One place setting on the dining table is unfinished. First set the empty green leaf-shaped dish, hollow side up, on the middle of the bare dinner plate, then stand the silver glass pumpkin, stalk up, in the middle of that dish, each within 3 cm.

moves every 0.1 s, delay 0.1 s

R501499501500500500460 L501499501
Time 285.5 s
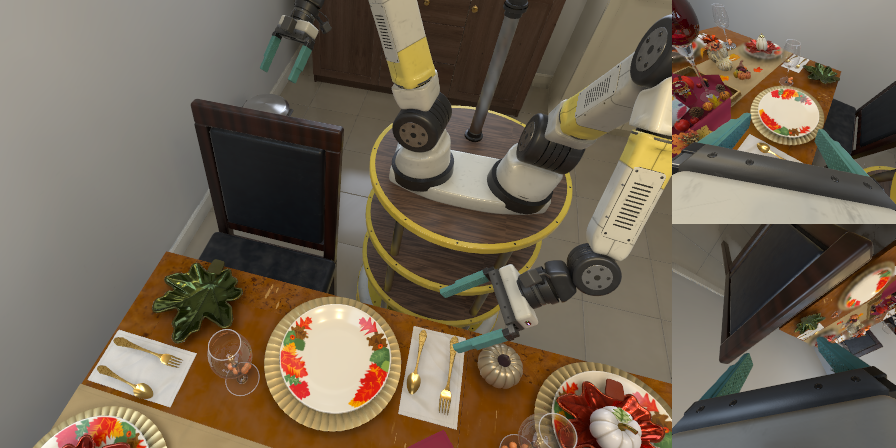C553 R458676512457566438572484432110e520587487 L555702342420560493495505600110e629592397

R500500496501499502460
R498502489502497504460
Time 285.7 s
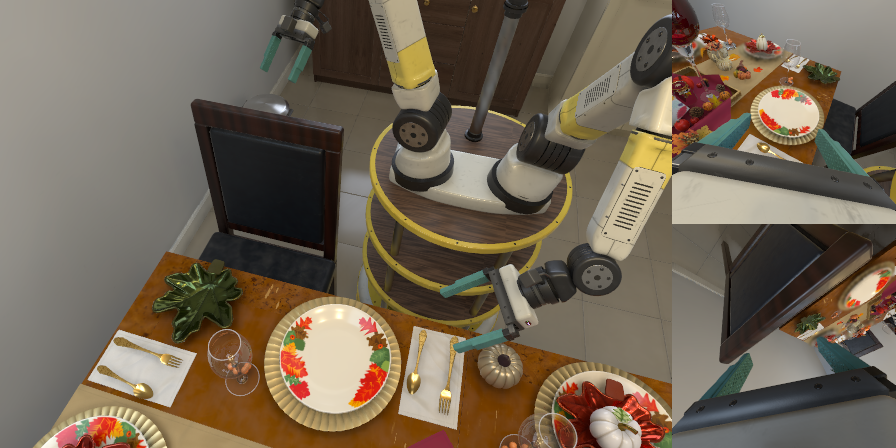C553 R457677511456566438572485433110e520587486 L555701342420560493495505600110e629592397

R496504479503494506500
R494505470504491509460
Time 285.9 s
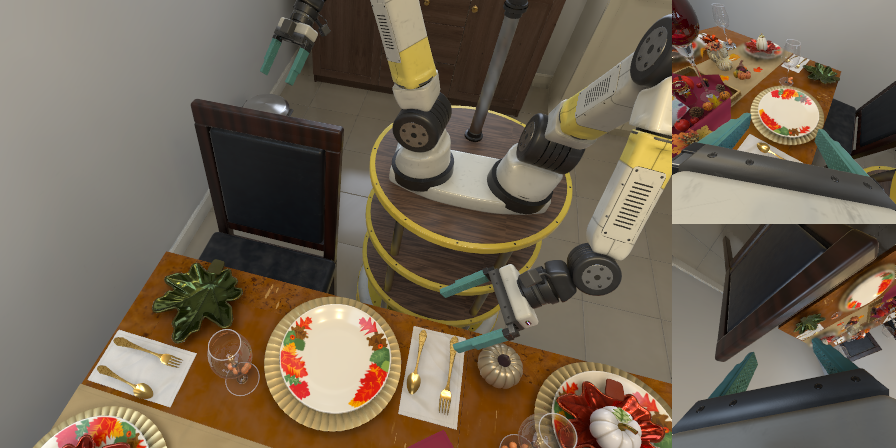C553 R456678507456565438576490436072e522586485 L555701342420560493495505600110e629591397

R492506464505490512460
R490507460506489513474
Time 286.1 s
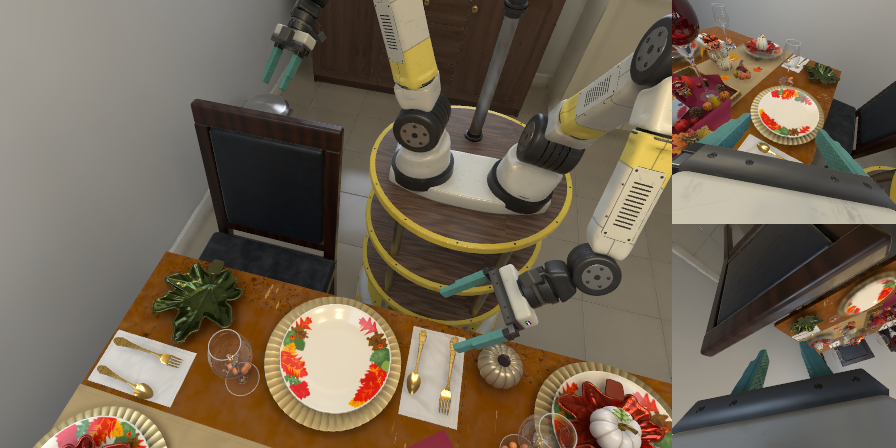C553 R454679499455564437581499441033e524585482 L555702342420560493495505600110e629591397

R491508459506489513500
R491509460506489513500
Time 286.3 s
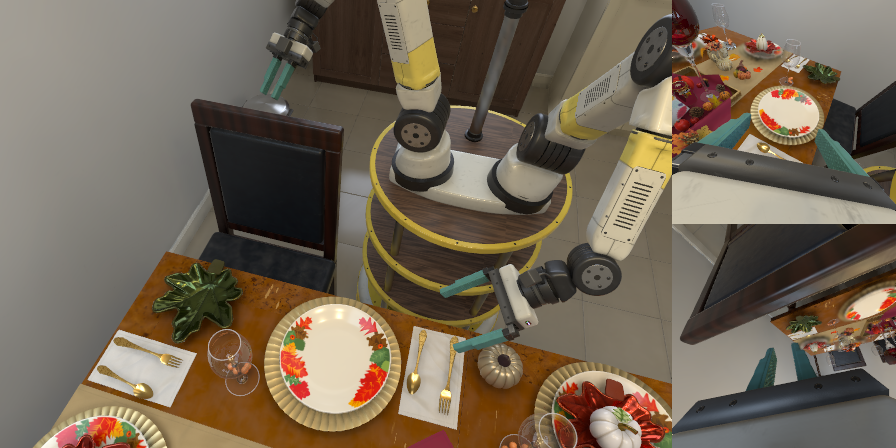C553 R452681489455562436585510449028e526584480 L555702342420560493495505600110e629591397

R491510462506489513500
R491511462506489512500
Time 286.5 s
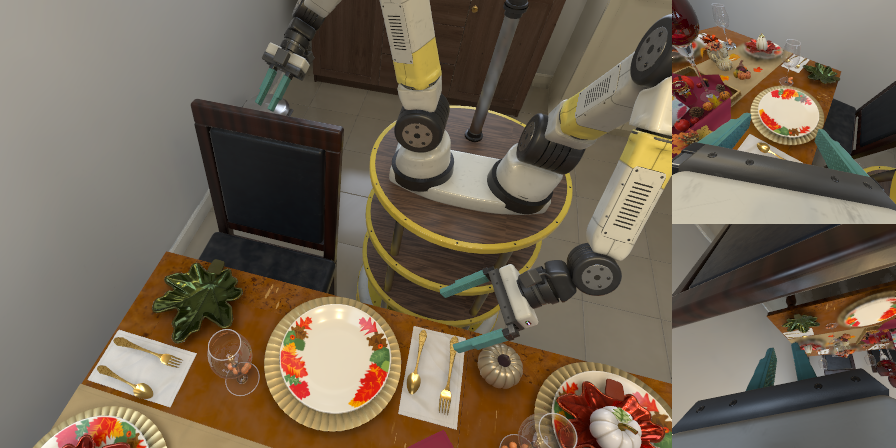C553 R449683481454561435588521457028e527584479 L555702342420560493495505600110e629591397

R492512462506489512500
R492513463506489513500
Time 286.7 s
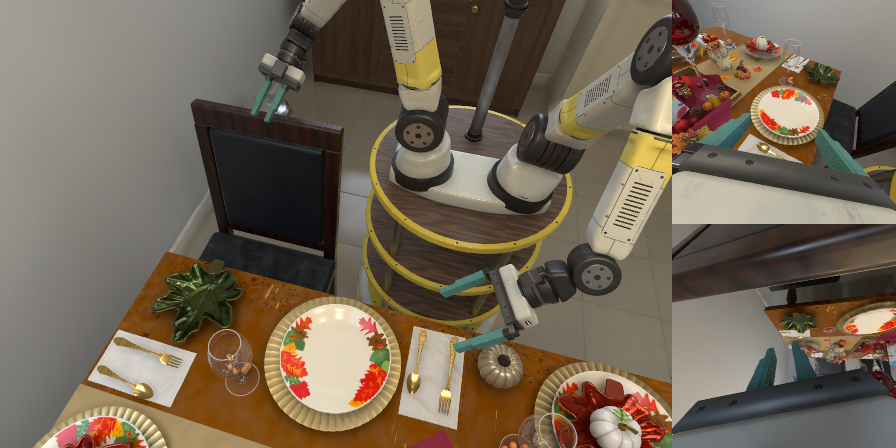C553 R447687470454559434589533468028e527584478 L555702342420560493495505600110e629591397

R493515465505489513500
R493517466505489513500
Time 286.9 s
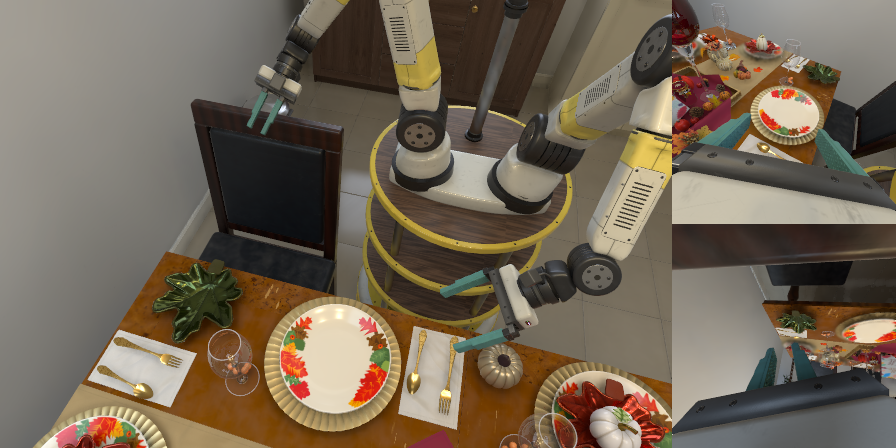C553 R445690464454558433588540475028e524584477 L555702342420560493495505600110e629591397

R492518466506489513500
R493520466506488513500
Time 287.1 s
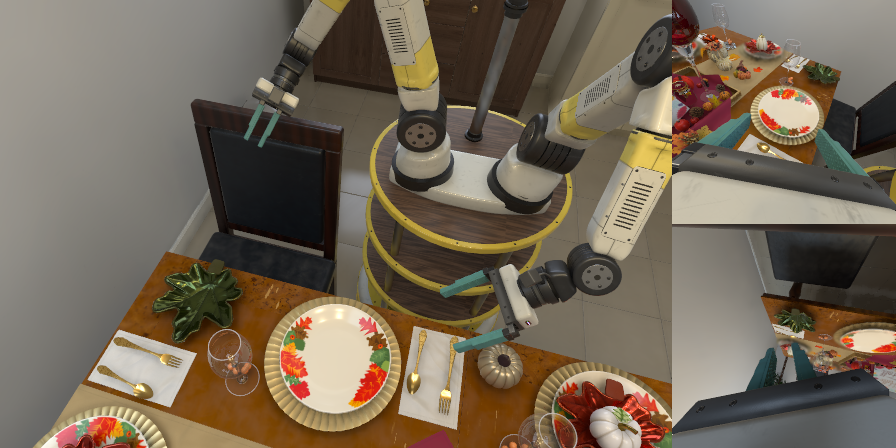C553 R443694456454557431585550484028e521585477 L555701342420560493495505600110e629591397

R492523464506489513500
R492528461506490512500
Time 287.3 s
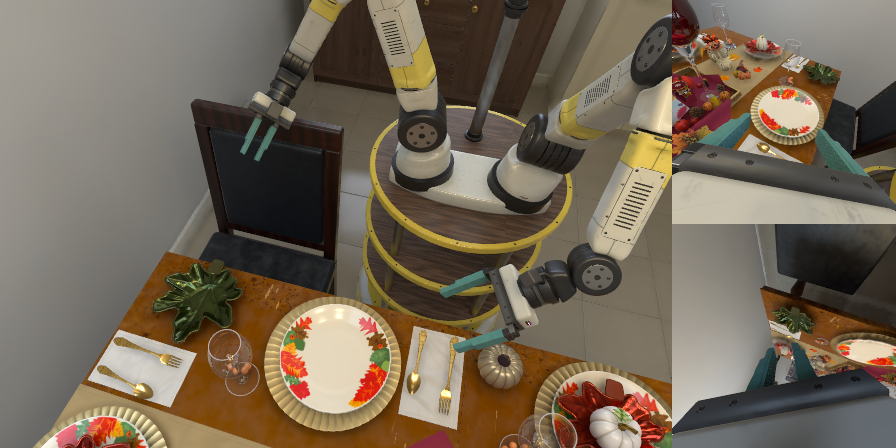C553 R441701446455555430580560496028e515587476 L555701342420560493495505600110e629591397

R492532461506490512500
R492534462505489512500e461521496
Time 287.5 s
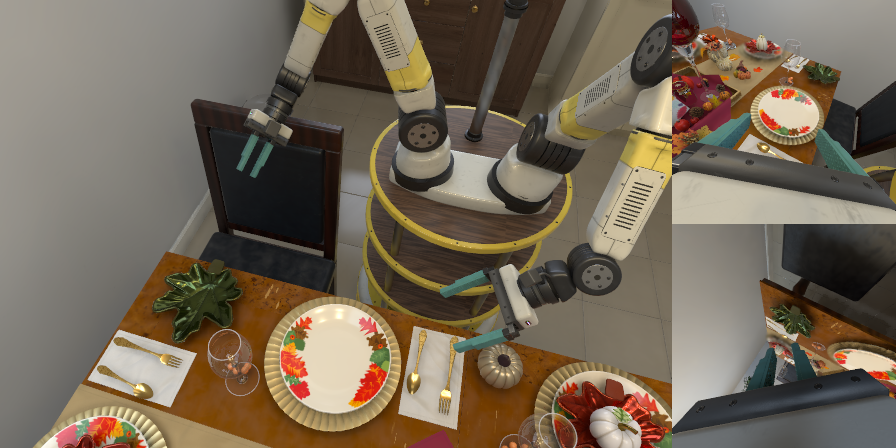C553 R439706439456555429575566503028e508591475 L555702342420560493495505600110e629591397

R492536464505489512500
R492538466506490512500
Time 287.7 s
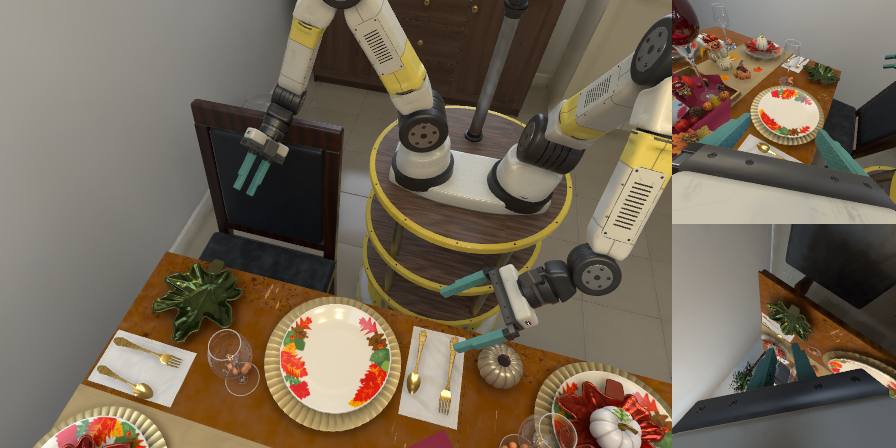C553 R437714431457554427569572512028e498596474 L555701342420560493495505600110e629591397

R493540467506491512500
R494541469505491512500
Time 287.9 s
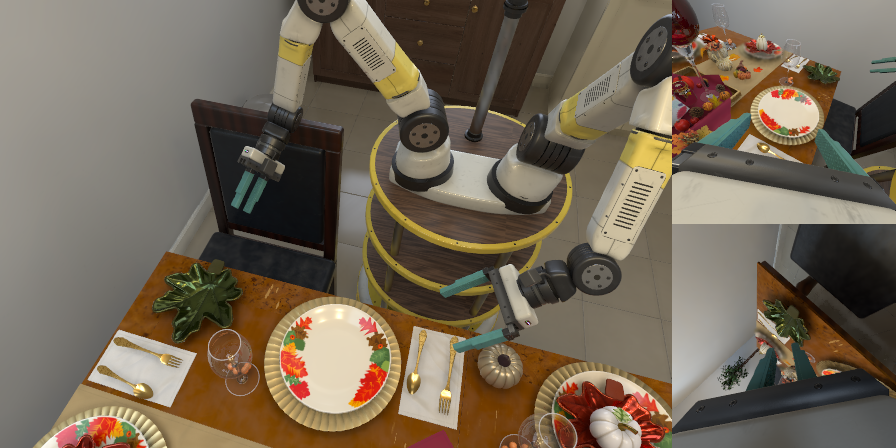C553 R435723423458553427561577520028e489603471 L555701342420560493495505600110e629591398

R495541472505490512500
R495539474505491511500
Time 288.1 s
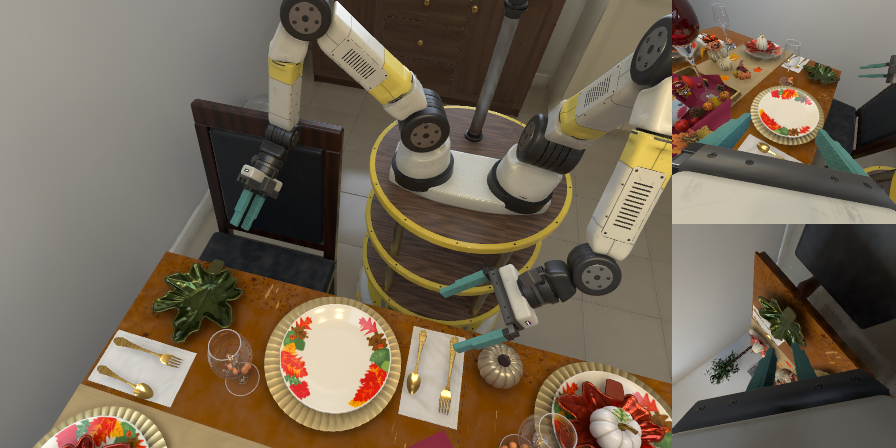C553 R434733417459552425552581527028e480611467 L555701342420560493495505600110e629591398

R496532479504493508500
R497522486503495506500
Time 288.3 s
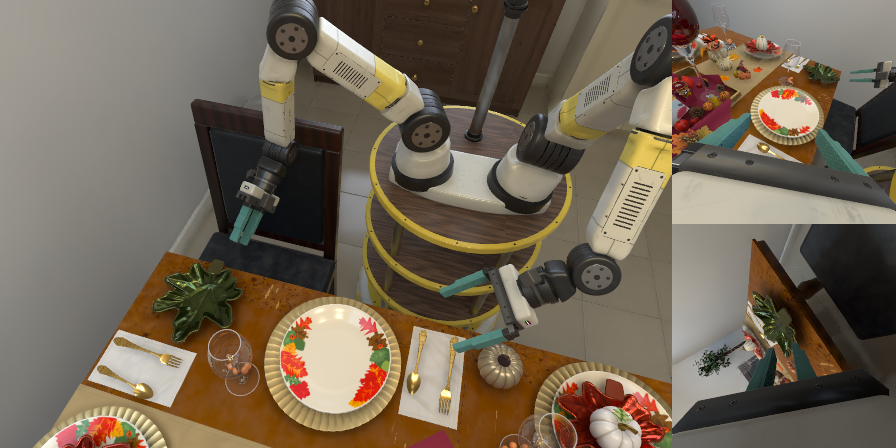C553 R433741412460552425545583533028e475618464 L555702342420560493495505600110e629591398

R499512493
hold
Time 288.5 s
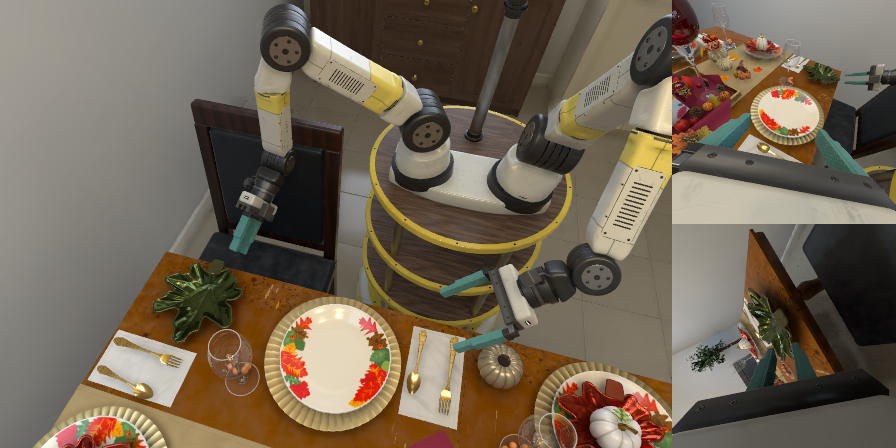C553 R432744410460552425542584535028e472621462 L555702342420560493495505600110e629591398

R501499500500500501500
hold
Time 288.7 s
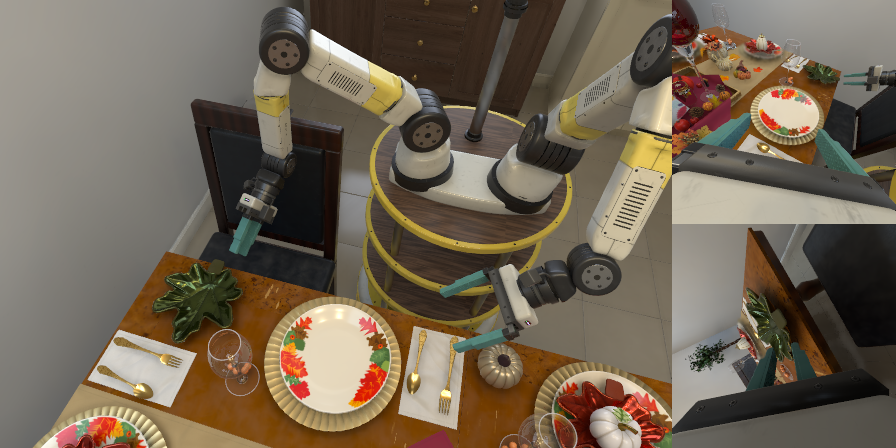C553 R432744410459552425541584535028e472622462 L555701342420560493495505600110e629591398

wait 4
R502498501
hold
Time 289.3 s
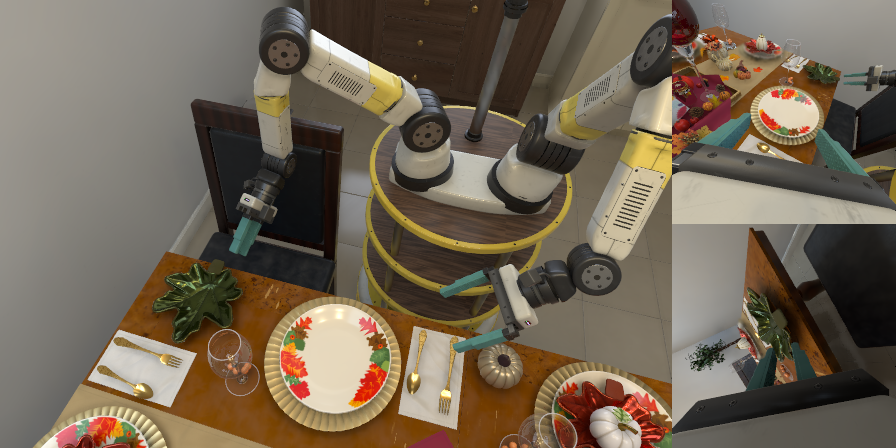C553 R432744410459552425542584535028e472621462 L555701342420560493495505600110e629591398

R501498501
hold
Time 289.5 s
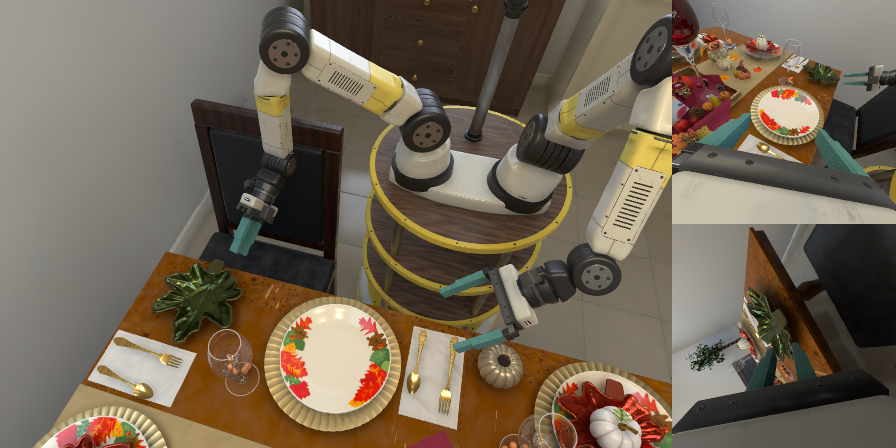C553 R432744410459552425542584535028e473621462 L555702342420560493495505600110e629591398

hold
R498505495
R495511489500499500500e492512496
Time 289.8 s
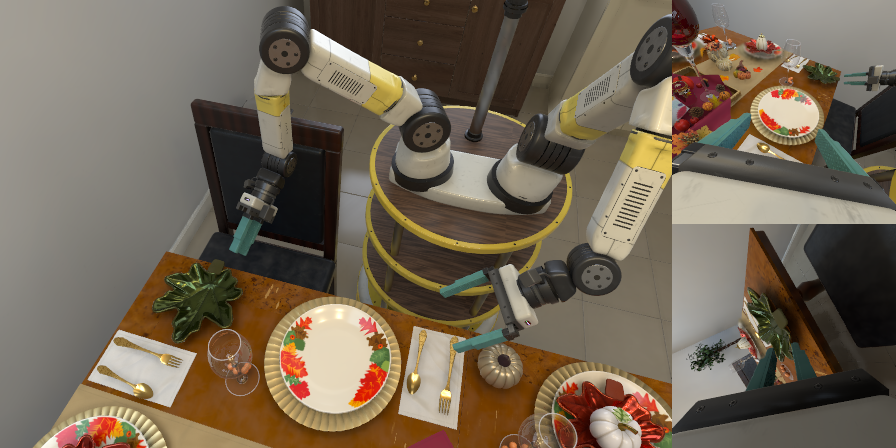C553 R432744409459552425542584535028e472622461 L555701342420560493495505600110e629591398

R493515484
R492516483
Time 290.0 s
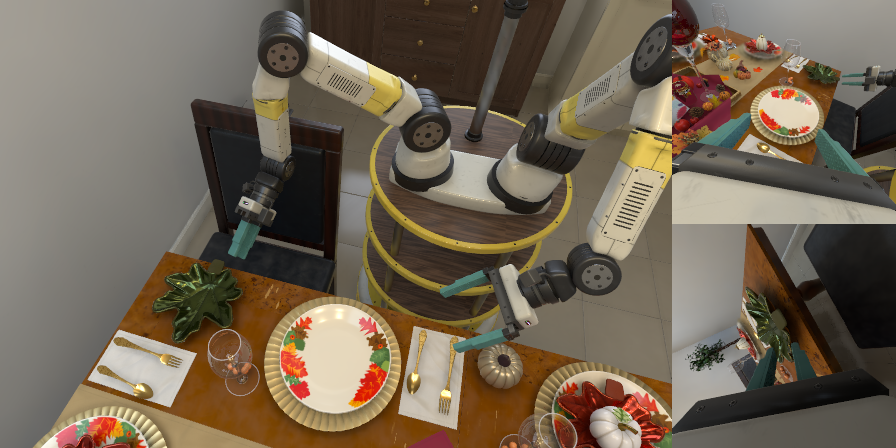C553 R431747406460552424541584535028e470626460 L555702342420560493495505600110e629591398

R493512484
R494508487
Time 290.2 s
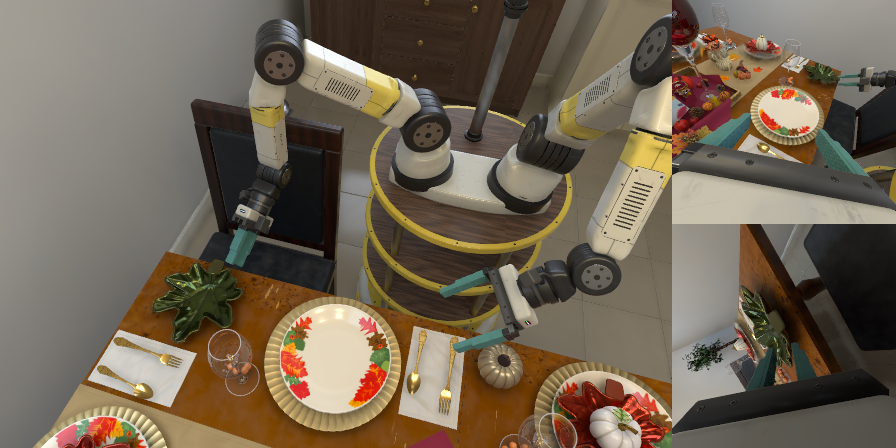C553 R428751402460552424541584535028e468629458 L555702342420560493495505600110e629591398

R495506488
R495504489
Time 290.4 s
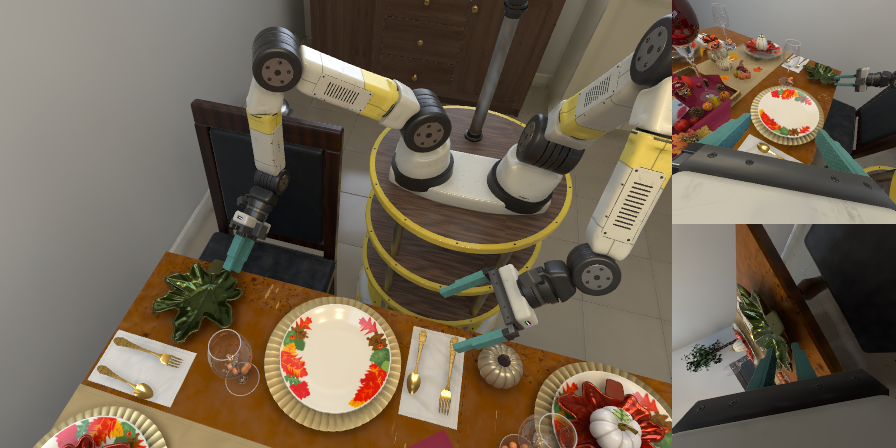C553 R427752400460552424541584535028e467631456 L555701342420560493495505600110e629591398

R495503489
R495503490
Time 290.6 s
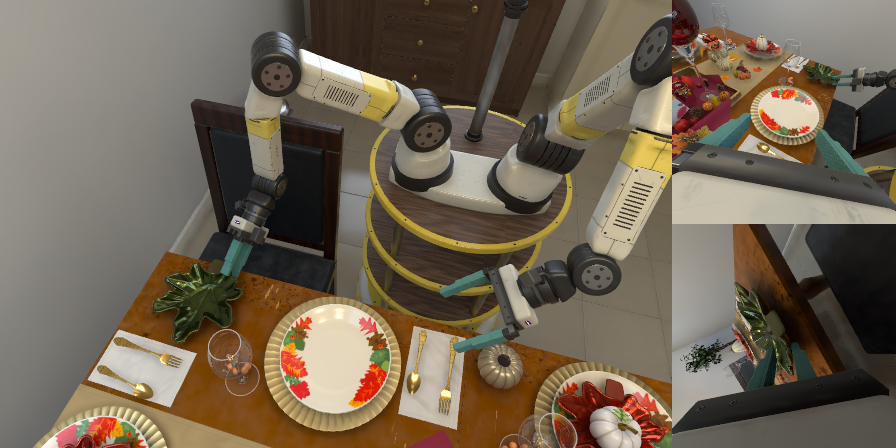C553 R426753397460552424541584535028e467632454 L555701342420560493495505600110e629591398

R497501494
hold
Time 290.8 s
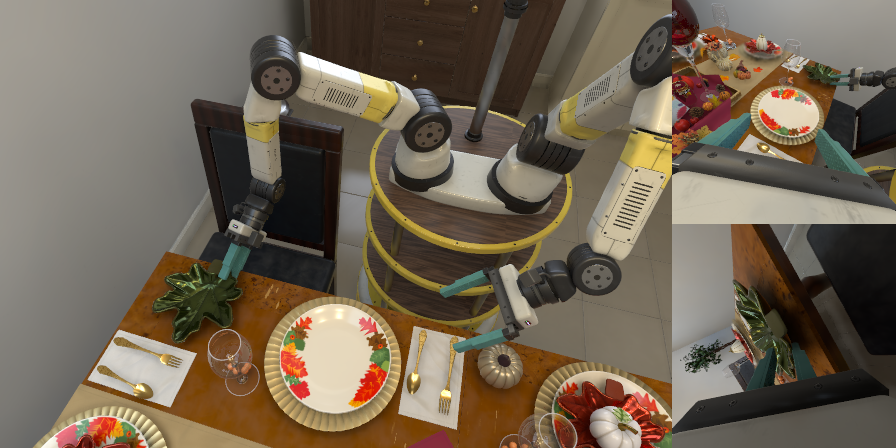C553 R424754395460552424541584535028e467633453 L555702342420560493495505600110e629591398

hold
R501499501500500500472
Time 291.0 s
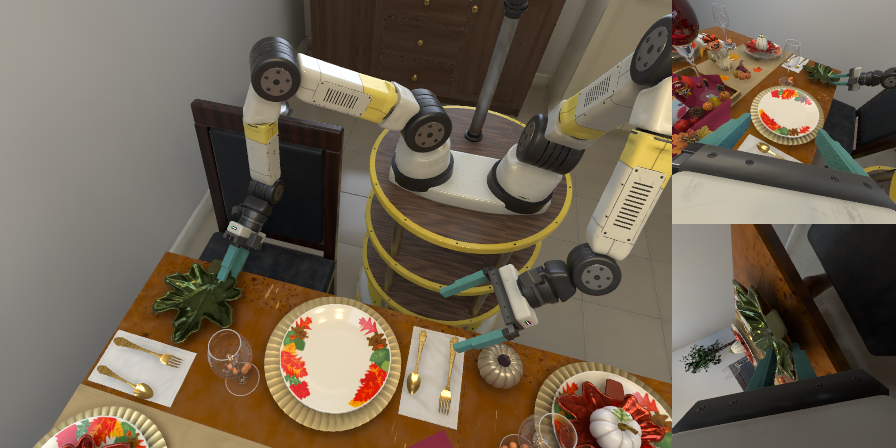C553 R424754395460552424541584535028e467633453 L555701342420560493495505600110e629591398

hold
hold
hold
